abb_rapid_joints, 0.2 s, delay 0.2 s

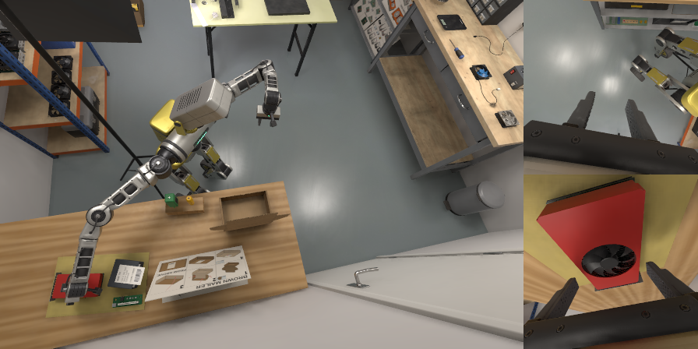R joints 84 106 -107 42 76 -74 -89, -16 -837 73, -45 -28 -85, 52 -85 0, 110. L joints 113 65 -78 120 117 -113 2, 319 260 283, 0 0 -100, -87 -50 0, 50. Torso joints 358. Base. Camera 530 -408 1377, -7 35 -93, 85 50 13
T_ROB_R: MoveAbsJ [83.5,106.0,-107.3,41.8,75.9,-73.7,-89.4], vmax, fine, tool0;
T_ROB_R: g_MoveTo 110.0;
T_ROB_L: MoveAbsJ [113.4,64.8,-77.9,120.2,117.2,-112.6,2.2], vmax, fine, tool0;
T_ROB_L: g_MoveTo 50.1;
Set_torso [358.0];
Set_base [0.0,0.0,0.0];

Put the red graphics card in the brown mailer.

T_ROB_R: MoveAbsJ [88.0,102.9,-121.5,38.2,83.4,-67.6,-88.6], vmax, fine, tool0;
